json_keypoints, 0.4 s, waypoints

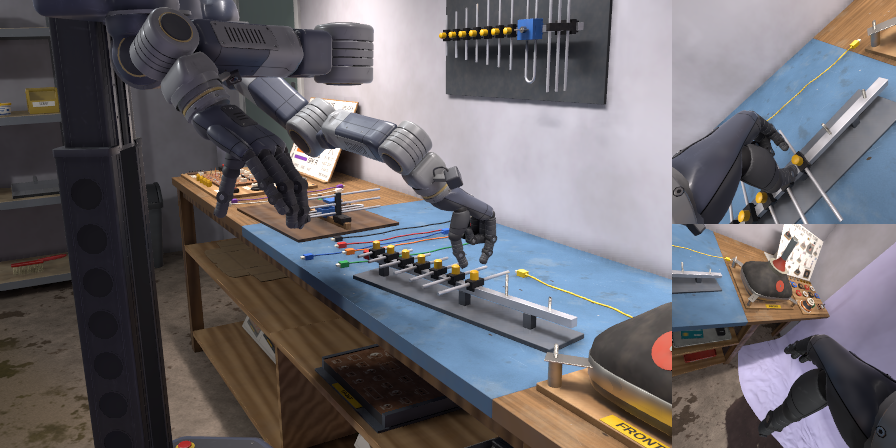R 291 -461 263, 0 0 -100, 94 -34 -1, 96, tips 15 -12 123, 21 106 124, 4 106 125, -13 107 122, -28 104 102. L 593 -137 99, 4 2 -100, -89 -45 -5, 13, tips 15 -27 124, 16 -66 126, 7 -44 72, -9 -40 65, -21 -38 58. Base. Camera 464 -1270 452, -9 97 -24, 100 9 -4
{"right": {"points": [291.8, -461.5, 383.3, 236.7, -441.3, 263.6, 345.9, -480.6, 263.0], "thumb": [15.0, -12.0, 123.1], "index": [21.1, 105.7, 124.2], "middle": [4.0, 106.3, 125.3], "ring": [-12.5, 106.7, 121.6], "little": [-28.1, 104.4, 102.2]}, "left": {"points": [588.0, -138.8, 219.3, 578.4, -144.1, 98.6, 608.0, -129.2, 100.2], "thumb": [14.7, -27.1, 124.4], "index": [15.6, -66.2, 125.8], "middle": [6.6, -44.4, 72.0], "ring": [-9.4, -40.2, 65.1], "little": [-21.1, -38.3, 58.1]}, "base": [0.0, 0.0, 0.000]}

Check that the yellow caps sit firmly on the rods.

{"right": {"points": [291.5, -460.7, 383.7, 236.5, -440.6, 263.9, 345.7, -479.9, 263.4]}, "left": {"points": [561.8, -108.8, 211.3, 551.7, -113.9, 90.7, 581.6, -98.9, 92.2], "thumb": [14.8, -27.8, 124.5], "index": [15.5, -66.1, 125.8], "middle": [6.5, -44.4, 72.7], "ring": [-9.5, -40.4, 65.8], "little": [-21.2, -39.3, 59.3]}, "base": [0.2, -0.3, 0.000]}
